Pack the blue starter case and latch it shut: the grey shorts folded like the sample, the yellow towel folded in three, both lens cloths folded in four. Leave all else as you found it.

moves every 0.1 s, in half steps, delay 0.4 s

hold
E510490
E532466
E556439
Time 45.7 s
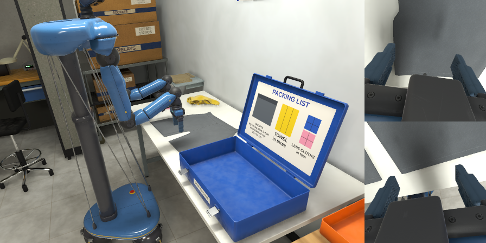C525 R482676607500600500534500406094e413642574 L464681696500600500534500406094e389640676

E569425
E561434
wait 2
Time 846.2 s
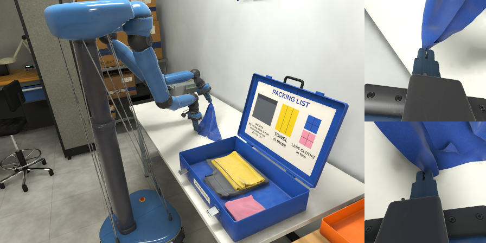C525 R510699643507600499569494428002e463620579 L540663680544590499415542532002e437607659

R506456470497490491500 L500478493
R505456472496490492500 L498478492501498498500
R506456473497490493500 L500480490
R508456474498490492500 L500480490
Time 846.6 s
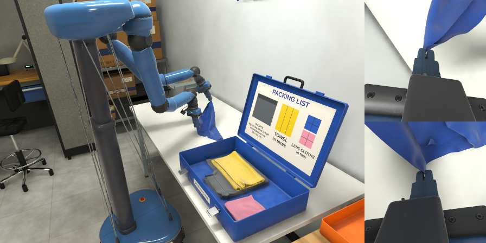C525 R512690638512599498573490433002e460621573 L540659678544590499415542532002e437607658

R508456474498490492500 L501478491
R506456473497490493500 L500480493
R507456476497492493500 L500480493
R507454476496492492500 L500480493
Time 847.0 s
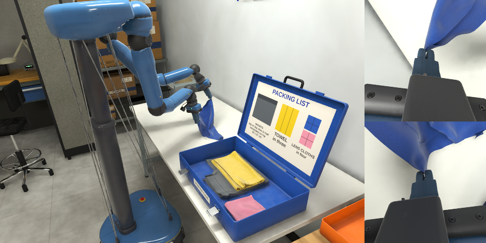C525 R513679631519598497578483440002e455623566 L540654676545589500415543532002e437608657

R508454474497490491500 L500478493500498500500
R508454474498490492500 L501478491
R507454476497490493500 L500480490
R509454477497490493500 L500480490
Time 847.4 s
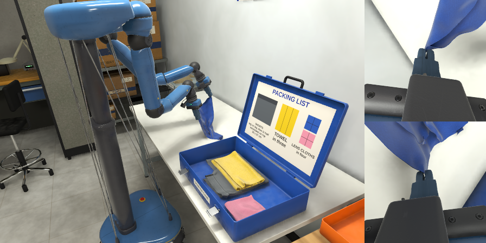C525 R515669625525597498581478445002e453623562 L540649674545589500415543532002e437608656

R509454477497490491500 L501480491501500498500
R510454478497490491500 L501478491
R509454477498490492500 L498478492
R507454478498492492500 L500478493500498500500
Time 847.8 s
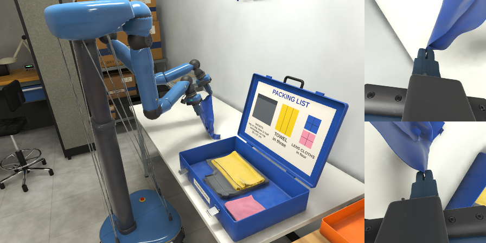C525 R516660620530595498583473451002e451623560 L540645672545589500415543531002e437607656

R509454480496492492500 L500478493
R510452478496490492500 L501478491
R509452480498490492500 L501480491
R508458481498490492500 L500480493
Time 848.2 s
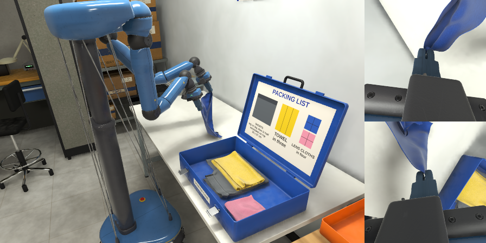C525 R518649615536593500585467459002e449624558 L541640670545589501415543531002e438607655

R508464484497492493500 L500482493
R505474489498496496500 L499488494
R503484495499498497500 L499492497501500498500
hold
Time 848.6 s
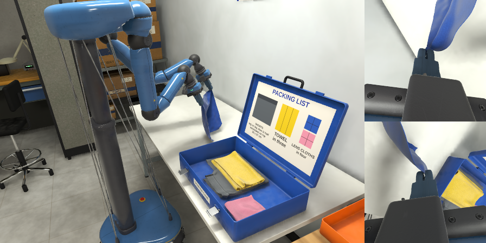C525 R521639610542591501585461465002e449624557 L541636669545589501415543530002e439607654

R500498500
hold
hold
hold
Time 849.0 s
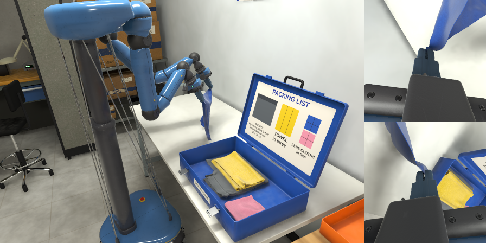C525 R522633608545589502585458469002e449624558 L541633668546589501415543531002e439606654

hold
hold
hold
hold
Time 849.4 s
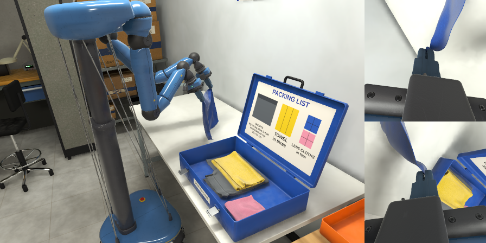C525 R522633608545589502585457469002e449624557 L541633668546589502415543531002e439606654

hold
hold
hold
hold
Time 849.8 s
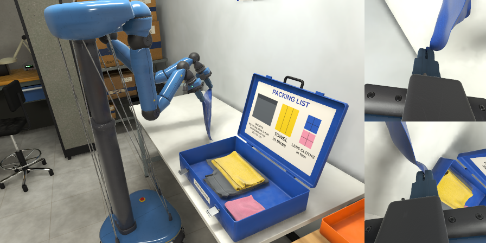C525 R522633608545589502585457469002e449624557 L541633668546589502415543531002e439606654

hold
hold
hold
hold
